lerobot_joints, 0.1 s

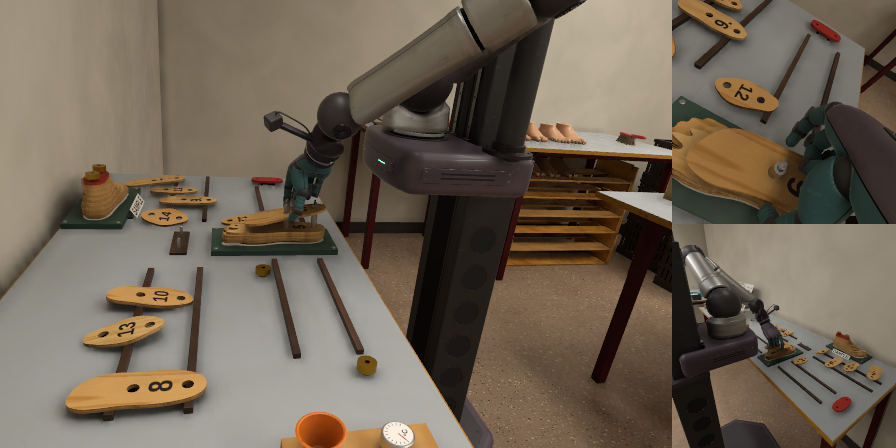R joints -94 63 -62 137 44 30 94, 320 48 69, 20 5 -98, 1 -100 -5, 42, tips 15 8 119, 15 86 119, 6 45 71, -10 41 61, -21 40 57. Torso joints 697. Base. Camera 458 899 378, -25 -90 -35, -97 23 10
{"j1.pos": -93.6, "j2.pos": 62.8, "j3.pos": -61.8, "j4.pos": 136.7, "j5.pos": 43.7, "j6.pos": 29.9, "j7.pos": 93.5, "grip.pos": 44, "thumb_x.pos": 14.9, "thumb_y.pos": 7.9, "thumb_z.pos": 119.0, "index_x.pos": 14.8, "index_y.pos": 85.8, "index_z.pos": 119.4, "middle_x.pos": 6.2, "middle_y.pos": 44.5, "middle_z.pos": 71.2, "ring_x.pos": -9.6, "ring_y.pos": 41.1, "ring_z.pos": 61.2, "little_x.pos": -21.4, "little_y.pos": 39.5, "little_z.pos": 56.8, "t1.pos": 696.7, "forward.pos": 0.0, "left.pos": 0.0, "turn_left.pos": 0.0}

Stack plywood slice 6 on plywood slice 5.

{"j1.pos": -93.8, "j2.pos": 61.3, "j3.pos": -66.2, "j4.pos": 135.2, "j5.pos": 39.0, "j6.pos": 35.7, "j7.pos": 92.2, "grip.pos": 51, "thumb_x.pos": 15.0, "thumb_y.pos": 3.7, "thumb_z.pos": 123.8, "index_x.pos": 15.1, "index_y.pos": 91.6, "index_z.pos": 125.6, "middle_x.pos": 6.2, "middle_y.pos": 43.5, "middle_z.pos": 73.7, "ring_x.pos": -9.6, "ring_y.pos": 41.2, "ring_z.pos": 62.7, "little_x.pos": -21.0, "little_y.pos": 39.5, "little_z.pos": 57.4, "t1.pos": 696.8, "forward.pos": 0.0, "left.pos": 0.0, "turn_left.pos": 0.0}
